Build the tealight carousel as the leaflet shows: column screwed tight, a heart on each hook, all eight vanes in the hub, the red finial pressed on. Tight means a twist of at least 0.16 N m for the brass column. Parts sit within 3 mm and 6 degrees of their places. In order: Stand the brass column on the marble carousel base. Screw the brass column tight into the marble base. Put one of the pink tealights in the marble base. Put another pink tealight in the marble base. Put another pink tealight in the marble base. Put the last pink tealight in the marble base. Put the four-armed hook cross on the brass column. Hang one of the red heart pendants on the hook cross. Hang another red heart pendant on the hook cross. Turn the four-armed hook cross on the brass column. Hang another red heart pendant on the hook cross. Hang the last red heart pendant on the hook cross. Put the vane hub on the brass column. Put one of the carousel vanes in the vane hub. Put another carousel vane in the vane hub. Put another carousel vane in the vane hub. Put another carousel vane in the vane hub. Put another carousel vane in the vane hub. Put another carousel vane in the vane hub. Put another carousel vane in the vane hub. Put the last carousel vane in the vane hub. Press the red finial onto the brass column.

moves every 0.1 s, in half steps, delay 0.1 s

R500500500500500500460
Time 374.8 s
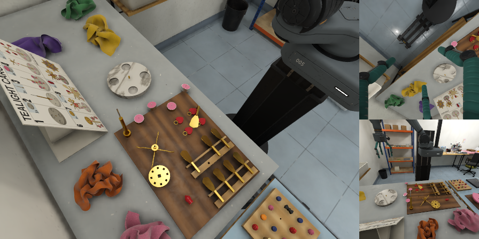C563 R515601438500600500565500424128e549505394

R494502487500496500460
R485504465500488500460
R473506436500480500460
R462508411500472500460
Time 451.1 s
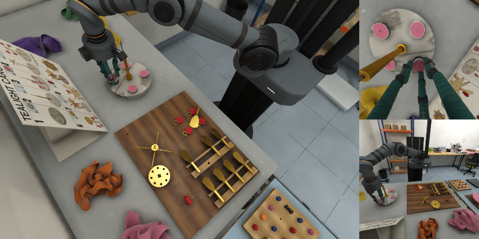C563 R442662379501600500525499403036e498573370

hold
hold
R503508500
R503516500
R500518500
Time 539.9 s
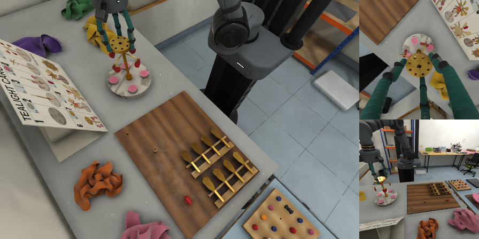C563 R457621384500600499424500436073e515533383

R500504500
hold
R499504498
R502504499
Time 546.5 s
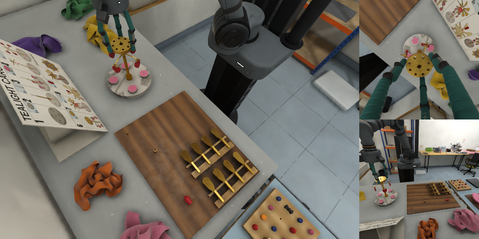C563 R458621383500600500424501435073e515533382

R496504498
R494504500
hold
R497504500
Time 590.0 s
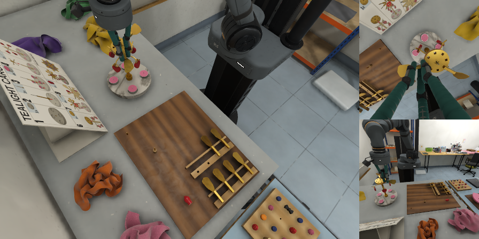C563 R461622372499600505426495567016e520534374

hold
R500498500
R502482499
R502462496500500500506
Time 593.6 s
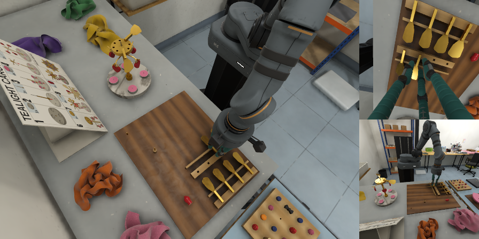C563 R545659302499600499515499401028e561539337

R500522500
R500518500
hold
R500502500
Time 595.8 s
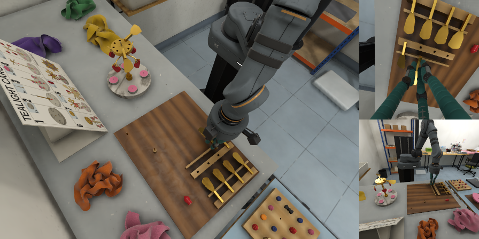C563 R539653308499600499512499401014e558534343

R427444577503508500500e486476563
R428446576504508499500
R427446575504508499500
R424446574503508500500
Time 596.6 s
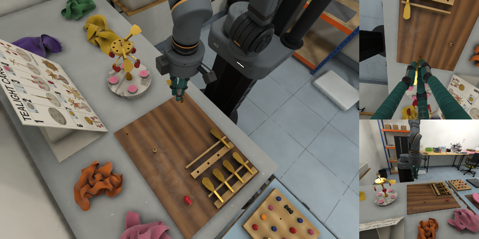C563 R506628341499600500501500400014e551526369

R424444574503508500500
R423444576503508500500
R423446576502508499500
R421454577502508499500
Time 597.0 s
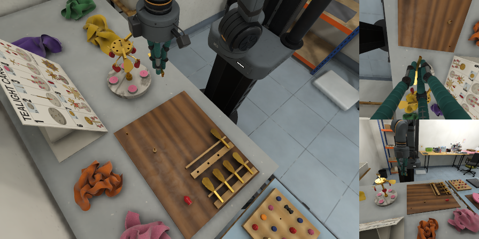C563 R490616358499600501495501400014e545525376

R420464581503506500500
R415480585503508500500
R412496585503508500500
R417510581501506502500
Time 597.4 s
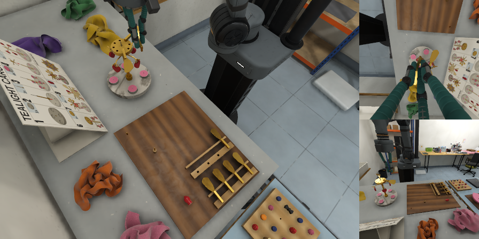C563 R472608376500600502489502401014e531526382

R424518574501506502500
R438522563501506502500
R455526545500504503500
R473528524
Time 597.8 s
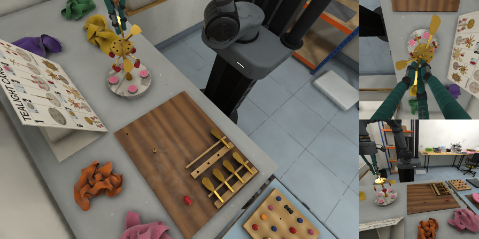C563 R456611392501600502484502401014e515529389

R489526509
R498516501
hold
hold
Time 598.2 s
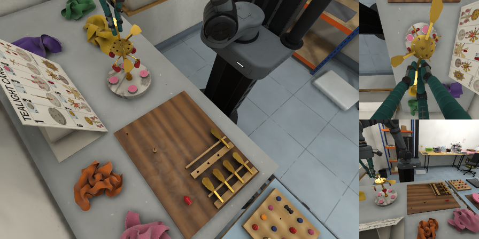C563 R453616396500600502483502401014e511531390

R500500500
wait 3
R500502500497502500500
R498506501
R500508503497500500500
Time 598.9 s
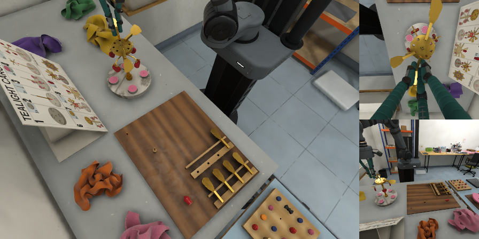C563 R453617395500600501482501402014e511531390

R500510500
R500510500
R500512500
R500512500
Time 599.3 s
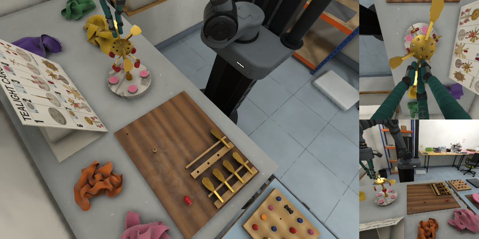C563 R452619396500600500483500402014e510531391

R500498500
hold
hold
hold
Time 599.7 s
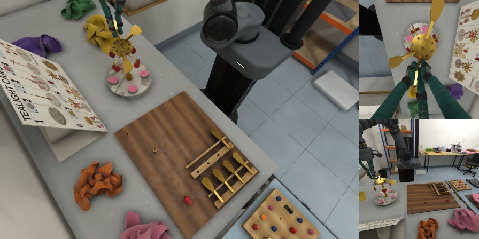C563 R452619396500600500483500402014e511531391

R500498500
hold
hold
R502496499501502502500
hold
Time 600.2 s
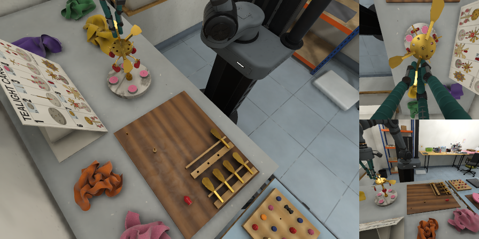C563 R452619396500600500482500402014e511531391

R502498499500502500500
R500502500
R500506500
R500508500
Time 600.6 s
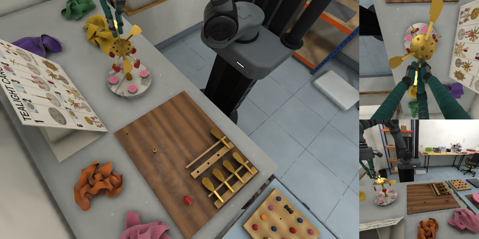C563 R453619396499600500481500402014e511531390

R500508500
R500510500
R500510500
R500508500
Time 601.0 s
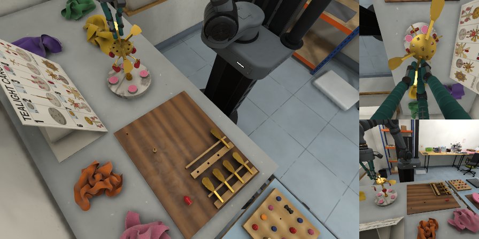C563 R453620396499600501481500402014e511531390

R500508500
R502506499
R502504499
R500500500
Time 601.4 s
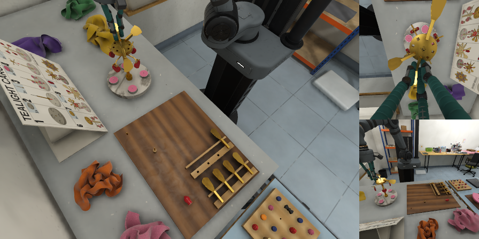C563 R453622396499600500481500402014e511531390

R499500498
hold
hold
hold
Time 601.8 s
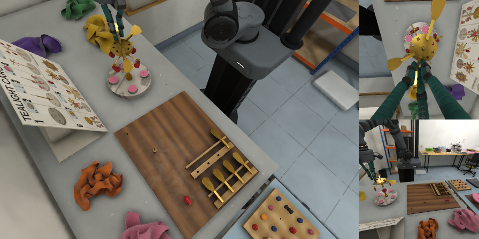C563 R453622396499600500481500402014e510531390

hold
R502500499500500500510
R502500499500500500506
hold
hold
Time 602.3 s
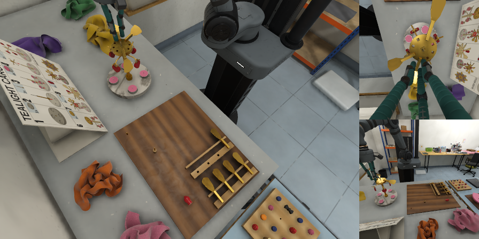C563 R453622395499600500481500402022e511531390

R498492501
R500472500
R505460496500500500508
R512466489
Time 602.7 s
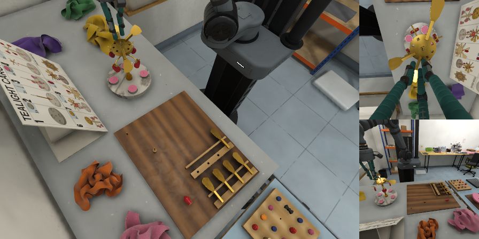C563 R453619395499600500481500402021e511531390

R527478476500498500500
R552490457500494500500
R572498439500492500500
R584504429502492499500
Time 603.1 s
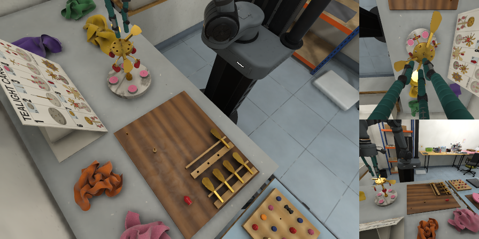C563 R459613390499600500483500401029e519528388

R590508426500494497500
R591516425500492497500
R590524426499492498500
R588532425499492498500
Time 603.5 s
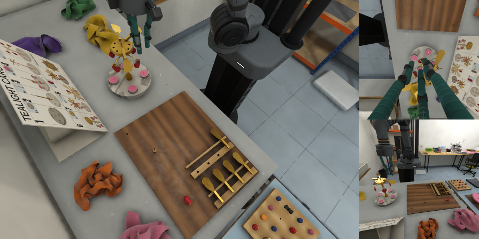C563 R479615374499600501489500401029e537525381

R587536426500492497500
R587540429500492497500
R587542429499492498500
R585542430497492500500
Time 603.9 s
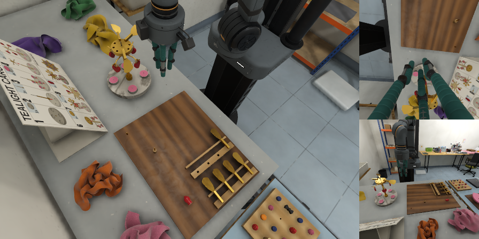C563 R498623357499600501495501400029e550525376

R584540429497492500500
R585540428499492498500
R584542429500492500500
R585542428499492498500
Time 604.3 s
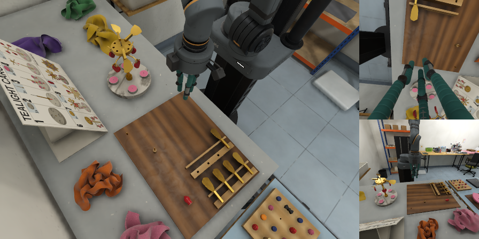C563 R520634339499600500502500400029e559525368

R584540429497492500500
R584540429497492500500
R584540429497492500500
R582540430497492500500
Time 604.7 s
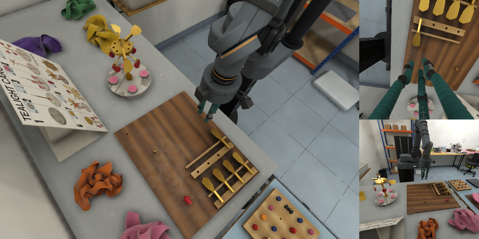C563 R539644324499600500508500400029e564528357

R574538435499492498500
R559538449499494498500
R539536463496496498500
R520532480
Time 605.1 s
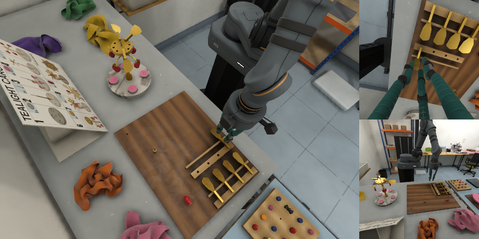C563 R553651312499600501513501401029e568532347

R505524493
R499512498
hold
R497500500500500500500
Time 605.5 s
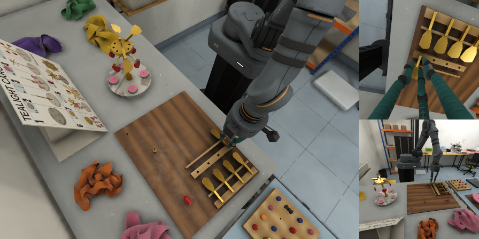C563 R556657310500600499514499401029e568534342

hold
R500500500
hold
R500504500
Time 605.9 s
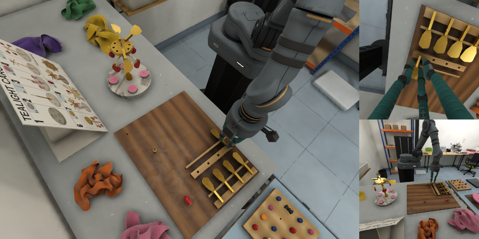C563 R555657310500600499514499401029e568534342

R494514500
R493522501
R496526501
R499524498
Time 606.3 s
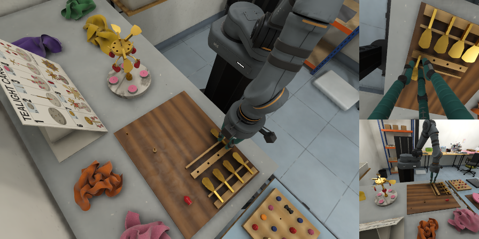C563 R555660310500600499514499401029e567536340

R500520500
R500516500
hold
hold
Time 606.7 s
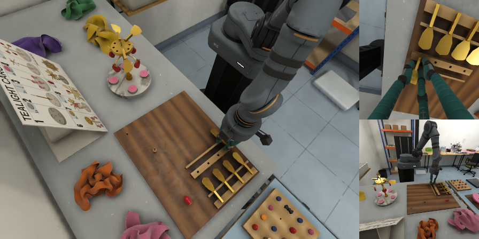C563 R554664310500600499514499401029e565538337

R500500500501500502480
R500500500
R500500500500500500500
hold
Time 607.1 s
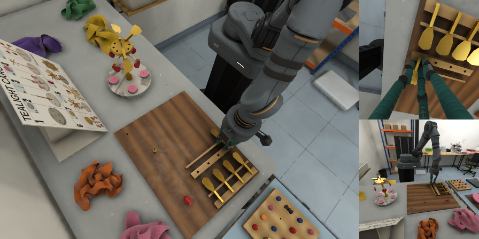C563 R554665310499600500514500401023e566538336

hold
hold
hold
hold
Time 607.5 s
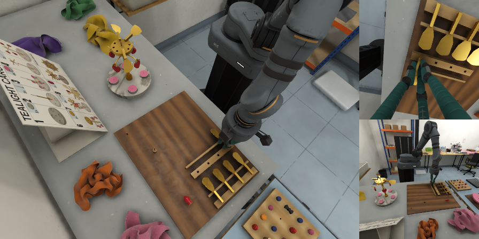C563 R555665310500600500514500401015e565538337

hold
hold
R499482498
R497464500
R487458509500496500500
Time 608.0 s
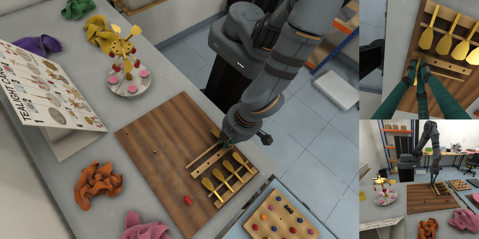C563 R554662310500600500514500401014e566538338

R472460519500490500500
R447456533500482500500
R427450548502476499500
R418448556502472499500e472476559
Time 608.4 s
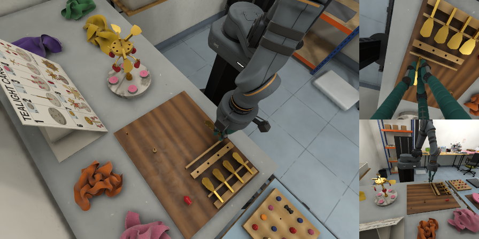C563 R546652315499600499524499403014e564532347

R414446557503470500500e476480558
R414444557503470503500
R413446558504470502500
R411446559503470500500
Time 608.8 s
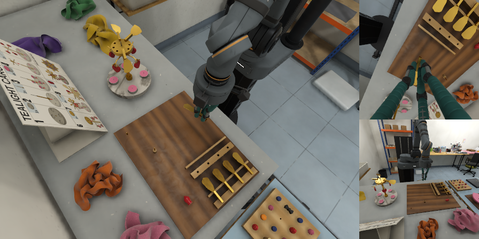C563 R527640328499600499545499411014e558527361

R411446557503470500500
R411444557503470500500
R413444555503470500500
R413444555503470500500
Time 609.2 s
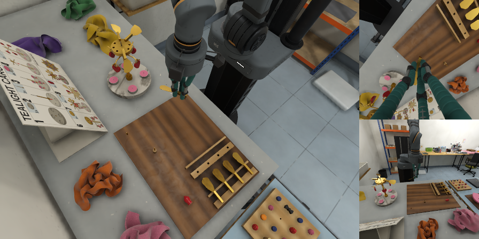C563 R507627340499600500564500423014e551525371

R411446557502470499500
R411446557500470500500
R410446558500470500500
R408454559503470500500
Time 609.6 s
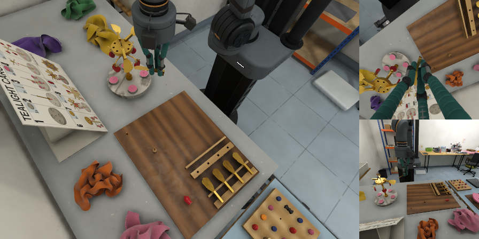C563 R488615353500600500580500440014e542525377

R404464560503470500500
R400480562500468500500
R401496563500468500500
R404510560500470503500
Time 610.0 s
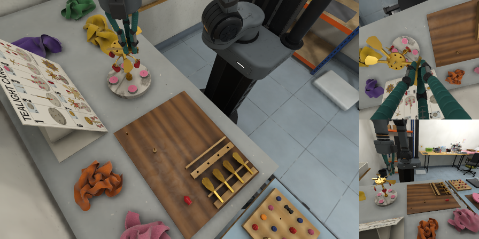C563 R467608367501600500592500461014e526526382

R410518555500474503500
R428524545500480503500
R447528533500484503500
R470528518500490503500
